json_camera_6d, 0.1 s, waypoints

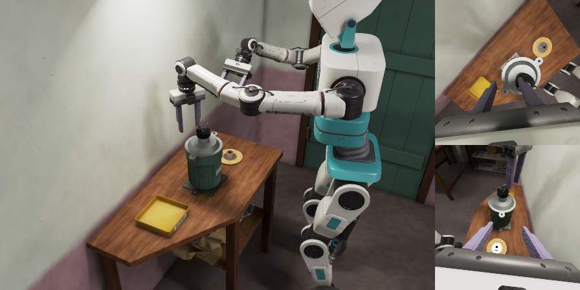R 33 -206 1920, -42 90 -11, -82 -32 47, 82. L -112 -74 1758, 2 82 57, 90 -27 36, 60. Base. Camera 1252, -1 -82 -58
{"right": {"position": [0.033, -0.206, 1.920], "rotation": [-0.386, -0.284, -0.878, -0.824, -0.322, 0.466], "gripper": 0.082}, "left": {"position": [-0.112, -0.074, 1.758], "rotation": [-0.444, -0.509, 0.738, 0.896, -0.266, 0.355], "gripper": 0.060}, "base": [0.000, 0.000, 0.000]}

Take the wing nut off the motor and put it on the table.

{"right": {"position": [0.032, -0.206, 1.921], "rotation": [-0.382, -0.287, -0.878, -0.825, -0.321, 0.464], "gripper": 0.082}, "left": {"position": [-0.106, -0.063, 1.743], "rotation": [-0.430, -0.521, 0.737, 0.903, -0.257, 0.345], "gripper": 0.060}, "base": [-0.001, 0.000, 0.000]}
